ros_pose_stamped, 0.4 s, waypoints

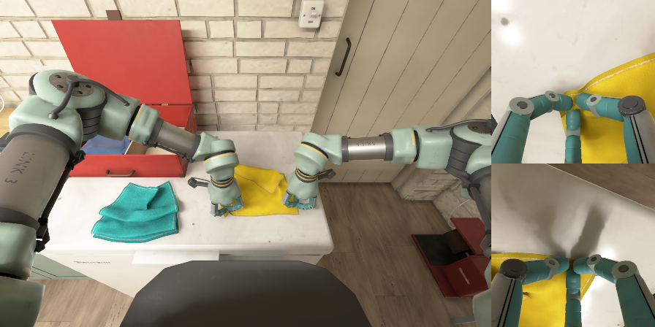R 458 -162 10, 0 0 -100, -98 18 0, 6, tips 0 -14 141, 8 5 140, -8 5 140. L 440 60 11, 0 0 -100, 94 34 0, 5, tips 0 13 141, 8 -4 139, -8 -4 140. Base. Head 0 48. Camera 106 -1 600, 66 0 -75, 0 -100 0
right_pose: {position: {x: 0.4580, y: -0.1624, z: 0.0105}, orientation: {x: 0.641, y: -0.767, z: 0.000, w: 0.001}}
right_gripper: {position: 0.0057}
right_thumb: {thumb_x: 0.0000, thumb_y: -0.0141, thumb_z: 0.1415}
right_index: {index_x: 0.0078, index_y: 0.0046, index_z: 0.1400}
right_middle: {middle_x: -0.0080, middle_y: 0.0048, middle_z: 0.1397}
left_pose: {position: {x: 0.4403, y: 0.0602, z: 0.0109}, orientation: {x: -0.575, y: -0.818, z: -0.002, w: 0.001}}
left_gripper: {position: 0.0050}
left_thumb: {thumb_x: 0.0000, thumb_y: 0.0133, thumb_z: 0.1413}
left_index: {index_x: 0.0078, index_y: -0.0044, index_z: 0.1394}
left_middle: {middle_x: -0.0081, middle_y: -0.0045, middle_z: 0.1395}
base: {forward: 0.0000, left: 0.0000, turn_left: 0.000}
head: {pan: 0.001, tilt: 0.839}

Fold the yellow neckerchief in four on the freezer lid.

right_pose: {position: {x: 0.4568, y: -0.1628, z: 0.0107}, orientation: {x: 0.641, y: -0.768, z: 0.000, w: 0.000}}
right_gripper: {position: 0.0352}
right_thumb: {thumb_x: 0.0000, thumb_y: -0.0276, thumb_z: 0.1474}
right_index: {index_x: 0.0217, index_y: 0.0122, index_z: 0.1465}
right_middle: {middle_x: -0.0218, middle_y: 0.0124, middle_z: 0.1462}
left_pose: {position: {x: 0.4393, y: 0.0600, z: 0.0115}, orientation: {x: -0.576, y: -0.818, z: -0.002, w: 0.001}}
left_gripper: {position: 0.0117}
left_thumb: {thumb_x: 0.0000, thumb_y: 0.0147, thumb_z: 0.1436}
left_index: {index_x: 0.0124, index_y: -0.0070, index_z: 0.1435}
left_middle: {middle_x: -0.0117, middle_y: -0.0065, middle_z: 0.1436}
base: {forward: 0.0000, left: 0.0001, turn_left: 0.000}
